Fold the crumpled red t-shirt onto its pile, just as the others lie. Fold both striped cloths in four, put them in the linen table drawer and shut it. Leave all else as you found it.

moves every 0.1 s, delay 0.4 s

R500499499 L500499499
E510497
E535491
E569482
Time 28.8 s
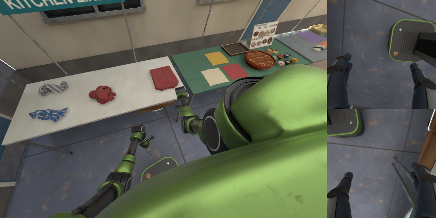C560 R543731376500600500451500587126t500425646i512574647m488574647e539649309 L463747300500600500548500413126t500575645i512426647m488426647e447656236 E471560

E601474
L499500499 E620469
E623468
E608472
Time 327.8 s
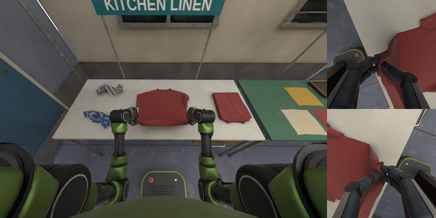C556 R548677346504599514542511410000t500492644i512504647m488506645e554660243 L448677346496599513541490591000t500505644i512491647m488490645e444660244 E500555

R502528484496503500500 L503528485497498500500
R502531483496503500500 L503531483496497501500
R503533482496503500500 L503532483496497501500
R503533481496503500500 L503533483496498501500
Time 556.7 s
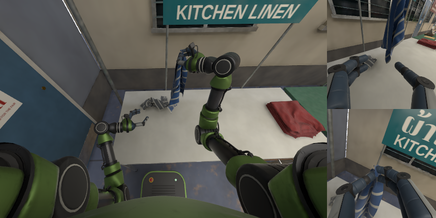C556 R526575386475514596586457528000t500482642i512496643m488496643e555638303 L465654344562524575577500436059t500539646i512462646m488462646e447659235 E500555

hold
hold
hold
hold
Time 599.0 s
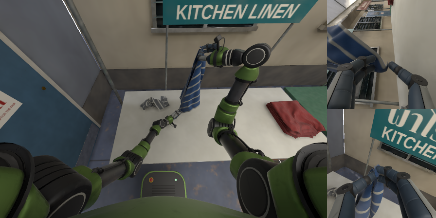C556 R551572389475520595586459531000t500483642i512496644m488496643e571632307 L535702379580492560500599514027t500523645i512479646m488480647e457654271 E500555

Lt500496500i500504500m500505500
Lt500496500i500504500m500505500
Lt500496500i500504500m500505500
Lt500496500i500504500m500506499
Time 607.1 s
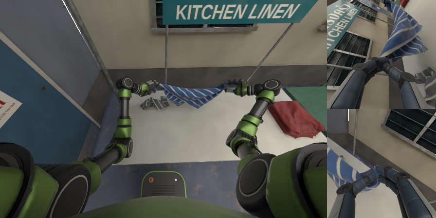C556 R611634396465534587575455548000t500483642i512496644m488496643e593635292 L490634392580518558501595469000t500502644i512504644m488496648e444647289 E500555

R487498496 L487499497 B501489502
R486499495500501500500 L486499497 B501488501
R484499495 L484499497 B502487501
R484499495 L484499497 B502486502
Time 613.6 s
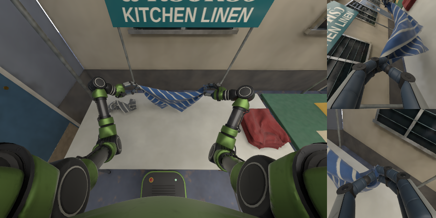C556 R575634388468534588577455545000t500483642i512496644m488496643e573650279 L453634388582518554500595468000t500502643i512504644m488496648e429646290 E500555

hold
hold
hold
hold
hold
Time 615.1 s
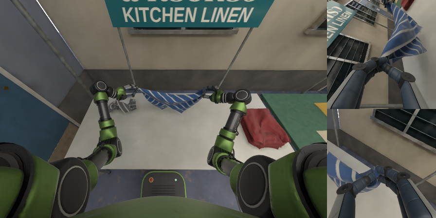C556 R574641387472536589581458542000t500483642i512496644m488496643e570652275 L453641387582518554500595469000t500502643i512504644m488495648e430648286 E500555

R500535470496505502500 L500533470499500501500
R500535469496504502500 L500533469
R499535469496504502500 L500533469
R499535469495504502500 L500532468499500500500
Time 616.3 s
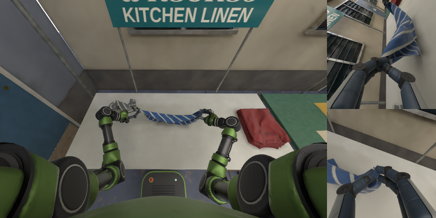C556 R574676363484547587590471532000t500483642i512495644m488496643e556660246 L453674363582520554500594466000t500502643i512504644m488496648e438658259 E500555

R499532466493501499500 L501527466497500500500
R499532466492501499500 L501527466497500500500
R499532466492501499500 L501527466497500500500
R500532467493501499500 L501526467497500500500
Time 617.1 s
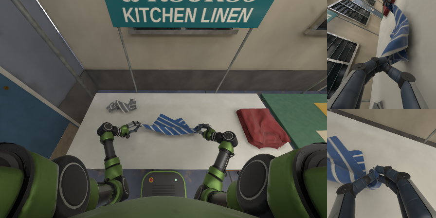C556 R574698342488559580591475532000t500483642i512495644m488496643e547659233 L453693343582522553500592461000t500502643i512504644m488496648e444660243 E500555

R500508490498500500500 L500507490
hold
hold
R500500499
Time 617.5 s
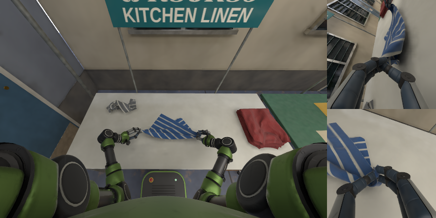C555 R574707334490564576591476533000t500483642i512495644m488496643e543658229 L453700334582524552500591459000t500502643i512504644m488496648e448659237 E500555

hold
hold
hold
Lt500478485i500512491m500524485
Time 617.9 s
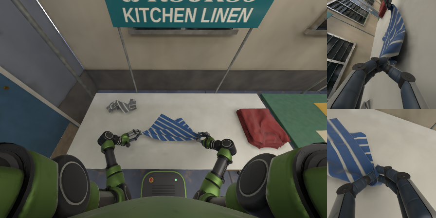C555 R574709331490566575591477533000t500483642i512495644m488496643e543658229 L453702332582524552500591458000t500502643i512504644m488496648e448659235 E500555

Lt500498496i500494499m500504494
Lt500521502i500475503m500484499
Lt500524502i500470503m500478499
Lt500530504m500476500
Lt500515501i500486501m500487500
Lt500505500m500495500
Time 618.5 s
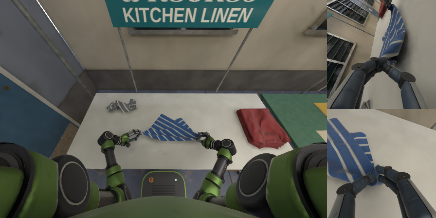C555 R574709331490566575591477533000t500483642i512495644m488496643e543658229 L453702332582524552500591458000t500502643i512502643m488495647e448659235 E500555

Lt500499500
Lm500501500
hold
hold
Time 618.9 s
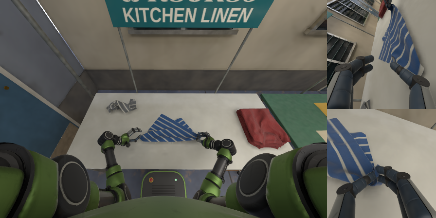C555 R574709331490566575591477533000t500483642i512495644m488496643e543658229 L453702332582524552500591458040t500530645i512474646m488472646e448659235 E500555

hold
L501499502499499500500
L503498505497497500500
R500500500 L506496510495494501500
R500500501 L508495514492491501500
R500499502 L511494519489489501500
R500499503 L512494523487487501500
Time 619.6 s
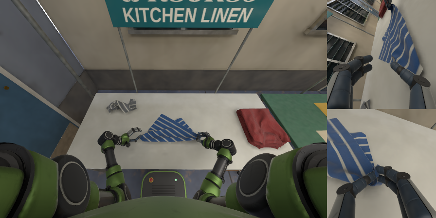C555 R574709331490566575591477533000t500483642i512495644m488496643e543658229 L453702332582524552500590457040t500529645i512472646m488472646e448659236 E500555

R500499503 L514493526486485501500
R500500503 L514493526486484502500
R500500503 L514492527486484502500
R500499503 L514492527486485501500
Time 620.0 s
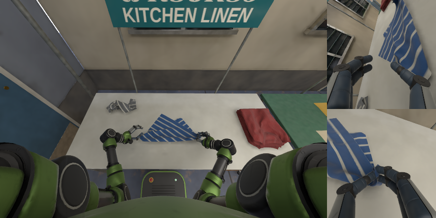C555 R574709332490566575591477533000t500483642i512495644m488496643e543658229 L456700337576530557504586449040t500529645i512472646m488472646e448659236 E500555

R500499502 L514491527486485501500
R500499502 L515492527486485501500
R500500502 L515492527486484502500
R500500503 L515493527485485502500
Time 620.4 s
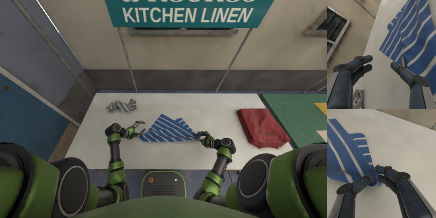C555 R574709333490566575591477533000t500483642i512495644m488496643e544658229 L460699346565541564512578438040t500529645i512472646m488472646e446659238 E500555

L516494525485485502500
R500499502 L517495523484486503500
R500499502 L519498520484488505500
R500499502 L521500518483489506500
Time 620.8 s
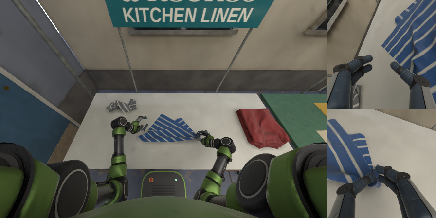C556 R574709334490566575591477533000t500483642i512495644m488496643e544658230 L464697355554552566522567429040t500529645i512472646m488472646e444660244 E500555

R500499502 L523502516483490507500
R500499502 L524502515483491507500
R500499503 L524503514483491507500
L524503514482491508500
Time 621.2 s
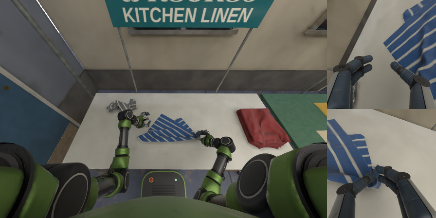C556 R574709335490566575591477533000t500483642i512495644m488496643e545658230 L470696362542566563531555422040t500529645i512472646m488472646e443659254 E500555

R500500502 L524503514482491508500
R500500502 L524503514482491508500
R500500502 L524503514482491508500
R500499502 L524503514482491508500
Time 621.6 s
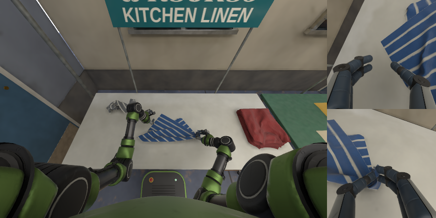C556 R574709336490566575591477533000t500483642i512495644m488496643e545658231 L477698367530579553535543417040t500529645i512472646m488472646e446657265 E500555

R500499502 L524504514482492507500
R500499502 L524504514483492507500
R500499502 L524504514483491507500
R500499502 L524503514483491508500
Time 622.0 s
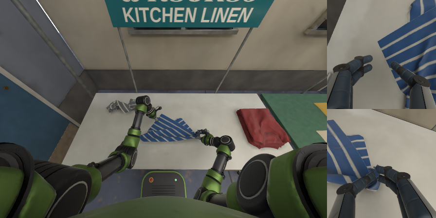C556 R574709337490566575591477533000t500483642i512495644m488496643e546658231 L484699372518591538541529413040t500529645i512472646m488472646e450652279 E500555

L522503513484492507500
R499499501 L520502511486493506500
L515501508489495505500
R499499500 L510500505492496503500
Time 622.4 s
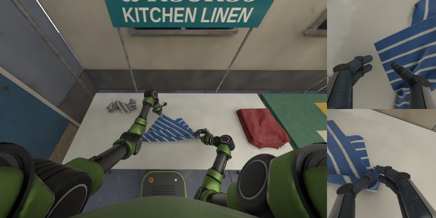C556 R574709338490566575591477533000t500483642i512495644m488496643e546659232 L491701376507597521547516413040t500529645i512472646m488472646e456644294 E500555

L505499502
hold
hold
L500499499500500500500
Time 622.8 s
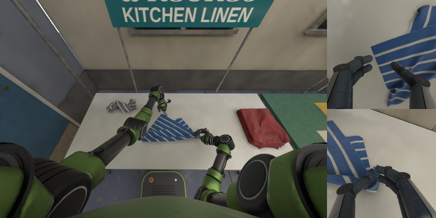C556 R574709338490566575591477533000t500483642i512495644m488496643e546659232 L497702379499600506553506415040t500529645i512472646m488472646e463631308 E500555

hold
hold
hold
L499499498
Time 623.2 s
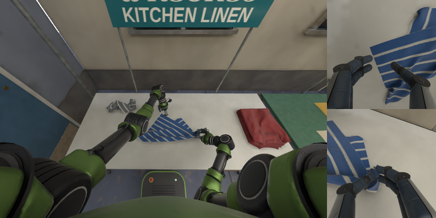C556 R574709338490566575591477533000t500483642i512495644m488496643e546659232 L498702380498600503554504416040t500529645i512472646m488472646e465626312 E500555

L499501498
Re501507501 L499506498e500505502
Re500513500 L499511499e500510502
Re500519500 L499516499e500517502
R500498500e500522500 L499520499e500520502
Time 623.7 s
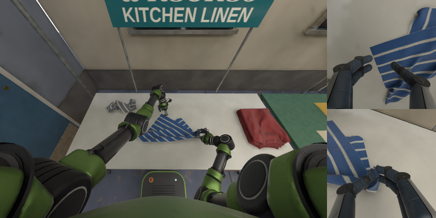C556 R574709338490566575591477533000t500483642i512495644m488496643e546659232 L498702380498600503554504416040t500529645i512472646m488472646e465625312 E500555

Re500524500 L499522499e500522502
Re501525501 L499523499e500523502
Re501524501 L499522499e500522502
R499499499e501521501 L499519499e500519502
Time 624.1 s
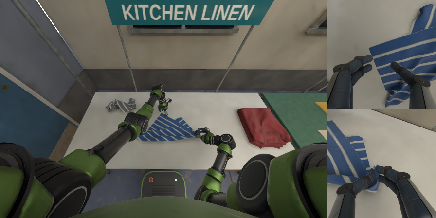C556 R574705338490566575591477533000t500483642i512495644m488496643e546658232 L498703380498600503554504416040t500529645i512472646m488472646e465625312 E500555

R499500499e501516501 L500514499e500514502
Re501510501 L500509498e500508501
Le500503501
hold
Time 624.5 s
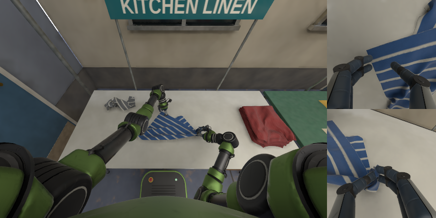C556 R574697338490566575591477533000t500483642i512495644m488496643e546658232 L498703380498600503554504416040t500529645i512472646m488472646e465625312 E500555

L499500499
hold
hold
hold
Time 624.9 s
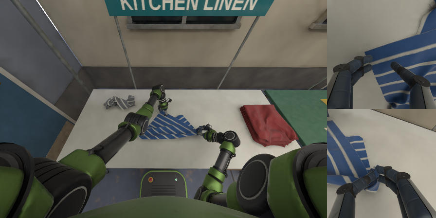C556 R574694338490566575591477533000t500483642i512495644m488496643e546659232 L498703380498600503554504416040t500529645i512472646m488472646e465626312 E500555

hold
L500501499
L500504499
L500507499
L500511499
L500512499
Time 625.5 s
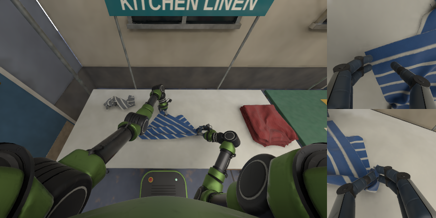C556 R574695338490566575591477533000t500483642i512495644m488496643e546659232 L498703380498600503554504416040t500529645i512472646m488472646e465625312 E500555

L500512499
L500509499
L500507499500499500500
hold
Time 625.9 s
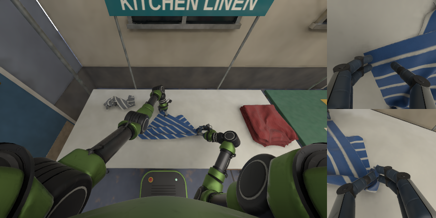C556 R574695338490566575591477533000t500483642i512495644m488496643e546659232 L499705380498600503554504416040t500529645i512472646m488472646e465624313 E500555

hold
hold
hold
Lt500501501
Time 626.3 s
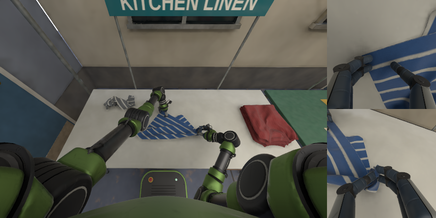C556 R574694339490566575591477533000t500483642i512495644m488496643e546659232 L499708380498600503554504416039t500529645i512472646m488472646e466620316 E500555

Lt500502501
Lt500497501i500504500m500504500
Lt500496500m500505500
Lt500495500i500505500
Lt500495500i500504500m500505500
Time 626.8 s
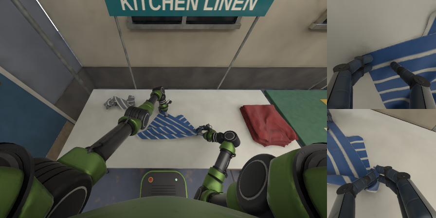C556 R574695339490566575591477533000t500483642i512495644m488496643e546659232 L499708380498600503555503416039t500528645i512472646m488472646e467619317 E500555

Li500504500m500505500
Lt500495500i500504500m500505500
Lt500495500i500504500m500505500
Lt500495500i500504500m500505500
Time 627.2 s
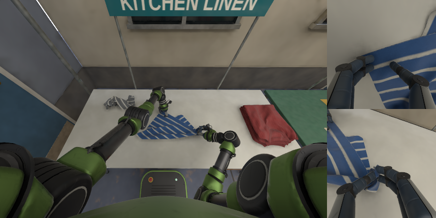C555 R574695339490566575591477533000t500483642i512495644m488496643e546659232 L499708380498600502554503416033t500526645i512476646m488477646e467619318 E500555

Lt500495500i500504500m500505500
Lt500495500i500504500m500505500
Lt500495500i500504500m500505500
Lt500495500i500504500m500505500
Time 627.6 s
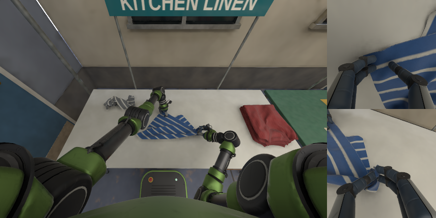C555 R574695339490566575591477533000t500483642i512495644m488496643e546659232 L499708380498600502555503416025t500524645i512481646m488482646e467619318 E500555

Lt500494500i500504500m500505500
Li500505500m500505500
Lt500494500i500505500m500505500
Lt500494500i500505500m500506500
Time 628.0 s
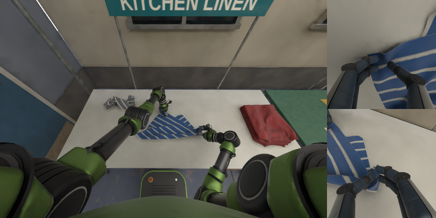C555 R574695339490566575591477533000t500483642i512495644m488496643e546659232 L499708381498600503555503416018t500521646i512486646m488487647e467619318 E500555

Lt500494500i500505500m500506500
Lt500494499i500505500m500506499
Lt500493499i500505500m500503499
Lt500498499i500506500m500502499
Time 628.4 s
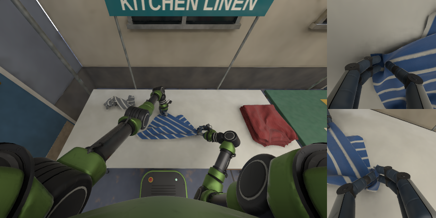C556 R574695339490566575591477533000t500483642i512495644m488496643e546659232 L499708381498600503555503416008t500516646i512491647m488493647e467619317 E500555

Lt500492496i500505497m500507497
Lt500480490i500515492m500517492
Lt500469482i500522486m500524486
Lt500468481i500525485m500526485
Lm500525485
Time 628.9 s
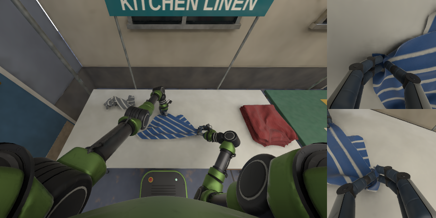C555 R574695339490566575591477533000t500483642i512495644m488496643e546659232 L499708381498600503555504416002t500514646i512495648m488495647e467619317 E500555

L498502497t500473483
hold
hold
hold
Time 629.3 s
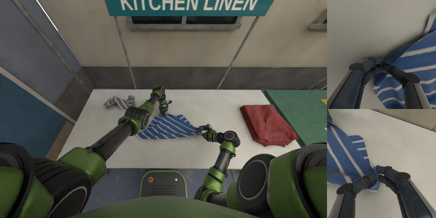C556 R574695339490566575591477533000t500483642i512495644m488496643e546659232 L499708381498600503555504416000t500508643i512497646m488498646e467619317 E500555

R499498501 L498500497
R499497503 L498498497501500499500
R499495506 L497493497503499498500
R499492510 L496488497504498497500
R499490513 L496482497506497496500
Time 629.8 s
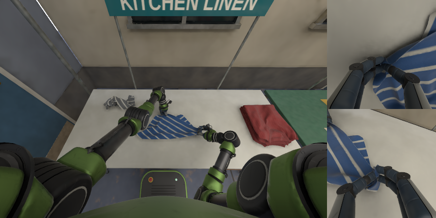C556 R574695339490566575591477533000t500483642i512495644m488496643e546659232 L499708381498600503555504416000t500508643i512497646m488498646e467619317 E500555

R499487516 L495478497507497496500
R499485519 L494475497509496495500
R499483522501500500500 L493472498511496495500
R499480525 L491469498513495494500
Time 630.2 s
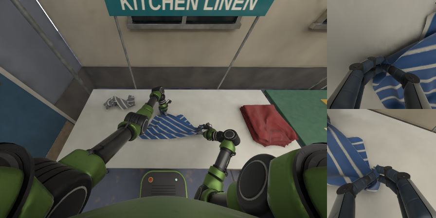C556 R574693341490566575591477533000t500483642i512495644m488496643e547659233 L499706380500600506556505417000t500508643i512498646m488498646e465625312 E500555

R499477527502500500500 L489466498515494494500
R499475529 L488464498517493493500
R500474530502500500500 L487463498518492493500
R500473530502500500500 L487462498519492493500
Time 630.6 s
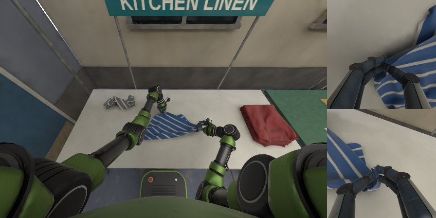C556 R573689347490565575591477533000t500483642i512495644m488496643e551659237 L497698380505599516560510420000t500508643i512498646m488498646e461636303 E500555

R499473530502500500500 L487462498519492494500
R499473531502500500500 L487462498519492494500
R499473531502500500500 L487463499519492494500
R500475528502500500500 L488466499517493494500
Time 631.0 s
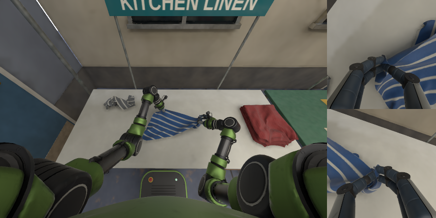C556 R574681357490564576591476533000t500483642i512495644m488496643e555660244 L494687381510593534567519428000t500508643i512498645m488498646e456644293 E500555

R500478525 L489470499516494494500
R499483519 L492476499512496495500
R499487513501500500500 L494483499509497497500
R499492507 L496490499505498498500
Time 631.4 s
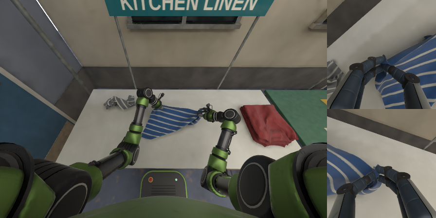C556 R574673367490563577591476532000t500483642i512495644m488496643e559659253 L490675381512584553574528439000t500508643i512498645m488498646e453650283 E500555

hold
hold
hold
hold
